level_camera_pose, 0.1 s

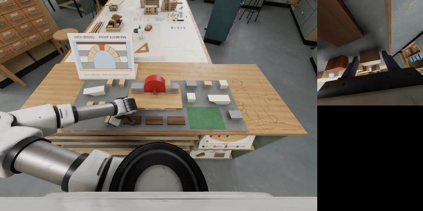R -271 602 323, -63 76 12, -19 0 -98, 68. Base. Head 0 55. Camera 632, 0 82 57, 100 0 0
R432650331437576512481500402068 B500500500 E500500

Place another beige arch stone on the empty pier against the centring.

R432650331437577512481500402040
